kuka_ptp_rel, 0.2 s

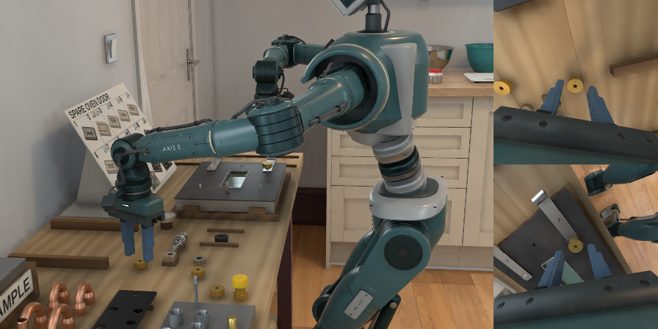R joints 92 23 -94 124 -91 87 -158, 306 -33 109, 1 0 -100, -98 19 -1, 40. L joints 67 84 -80 90 88 -77 81, 396 517 35, 1 -1 -100, 96 -27 1, 41. Torso joints 391. Base. Camera -225 1559 558, 33 -90 -28, -94 -34 -2

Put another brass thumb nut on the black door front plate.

L: PTP_REL {A1 -1.37, A2 -0.66, A3 -0.65, A4 -0.71, A5 -0.25, A6 2.02, A7 0.01}
L: GRIP(16.6)
